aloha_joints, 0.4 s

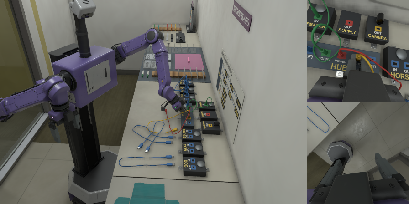R joints 80 98 128 120 -14 -148 86, 345 -429 290, 0 0 -100, 0 -100 0, 94. L joints 126 17 22 105 -102 -51 138, 596 246 66, 57 30 -76, 47 -88 0, 15. Torso joints 726. Base. Camera 1071 -911 951, -44 71 -54, 85 53 0
[2.197, 0.298, 0.390, 1.832, -1.783, -0.893, 2.412, 0.16, 1.393, 1.702, 2.226, 2.092, -0.245, -2.586, 1.505, 1.00, 0.726, 0.000, 0.000, 0.000]

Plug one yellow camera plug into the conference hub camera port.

[2.172, 0.294, 0.389, 1.818, -1.800, -0.886, 2.426, 0.00, 1.390, 1.695, 2.228, 2.088, -0.243, -2.592, 1.512, 1.00, 0.725, 0.000, 0.000, 0.000]
